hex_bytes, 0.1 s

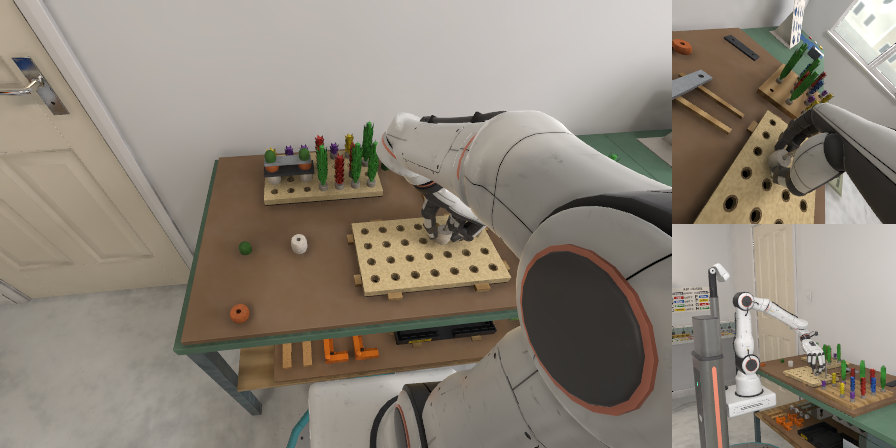R 247 558 455, 0 100 -2, 100 0 10, 25, tips 21 44 176, 34 91 178, 9 90 177, -14 60 80, -31 59 72. Base. Camera 629, 0 76 65, 100 0 0

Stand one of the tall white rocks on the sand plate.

7FB805806800800800ECC800800800800800800800800800800800800800800800800800800
